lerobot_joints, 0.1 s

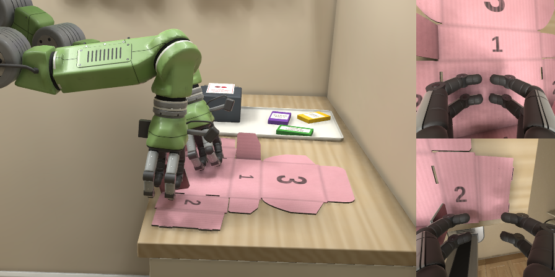R joints -2 -12 78 32 40 -128 138, 505 -205 39, -6 -10 -99, -2 -99 11, 49, tips 18 -32 131, 18 32 130, -18 33 131, -18 -32 131. L joints -19 -8 61 44 31 -89 131, 579 5 8, 33 -20 -92, -10 -98 18, 12, tips 18 14 131, 18 -14 130, -18 -12 128, -18 14 130. Torso joints 711. Base. Camera 643 -1129 481, -6 94 -34, 100 7 3
{"right_j1.pos": -2.4, "right_j2.pos": -12.0, "right_j3.pos": 78.2, "right_j4.pos": 32.5, "right_j5.pos": 39.7, "right_j6.pos": -128.0, "right_j7.pos": 138.4, "right_grip.pos": 39, "right_thumb_x.pos": 18.4, "right_thumb_y.pos": -32.3, "right_thumb_z.pos": 130.8, "right_index_x.pos": 18.4, "right_index_y.pos": 32.4, "right_index_z.pos": 130.4, "right_middle_x.pos": -18.4, "right_middle_y.pos": 32.5, "right_middle_z.pos": 130.6, "right_ring_x.pos": -18.4, "right_ring_y.pos": -32.3, "right_ring_z.pos": 130.9, "left_j1.pos": -18.8, "left_j2.pos": -7.7, "left_j3.pos": 60.8, "left_j4.pos": 43.8, "left_j5.pos": 31.4, "left_j6.pos": -89.1, "left_j7.pos": 130.7, "left_grip.pos": 9, "left_thumb_x.pos": 18.4, "left_thumb_y.pos": 13.8, "left_thumb_z.pos": 131.0, "left_index_x.pos": 18.4, "left_index_y.pos": -13.8, "left_index_z.pos": 130.4, "left_middle_x.pos": -18.4, "left_middle_y.pos": -11.7, "left_middle_z.pos": 127.7, "left_ring_x.pos": -18.4, "left_ring_y.pos": 13.5, "left_ring_z.pos": 130.5, "t1.pos": 711.1, "forward.pos": 0.0, "left.pos": 0.0, "turn_left.pos": 0.0}

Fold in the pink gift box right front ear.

{"right_j1.pos": -6.3, "right_j2.pos": -8.3, "right_j3.pos": 76.2, "right_j4.pos": 29.5, "right_j5.pos": 39.2, "right_j6.pos": -126.5, "right_j7.pos": 141.6, "right_grip.pos": 39, "right_thumb_x.pos": 18.4, "right_thumb_y.pos": -31.8, "right_thumb_z.pos": 130.8, "right_index_x.pos": 18.4, "right_index_y.pos": 32.7, "right_index_z.pos": 130.8, "right_middle_x.pos": -18.4, "right_middle_y.pos": 32.7, "right_middle_z.pos": 130.7, "right_ring_x.pos": -18.4, "right_ring_y.pos": -32.3, "right_ring_z.pos": 130.8, "left_j1.pos": -18.6, "left_j2.pos": -7.7, "left_j3.pos": 59.5, "left_j4.pos": 43.7, "left_j5.pos": 31.4, "left_j6.pos": -87.1, "left_j7.pos": 129.6, "left_grip.pos": 9, "left_thumb_x.pos": 18.4, "left_thumb_y.pos": 14.2, "left_thumb_z.pos": 130.9, "left_index_x.pos": 18.4, "left_index_y.pos": -13.9, "left_index_z.pos": 130.8, "left_middle_x.pos": -18.4, "left_middle_y.pos": -17.7, "left_middle_z.pos": 135.0, "left_ring_x.pos": -18.4, "left_ring_y.pos": 14.1, "left_ring_z.pos": 130.6, "t1.pos": 710.3, "forward.pos": 0.0, "left.pos": -0.1, "turn_left.pos": 0.0}
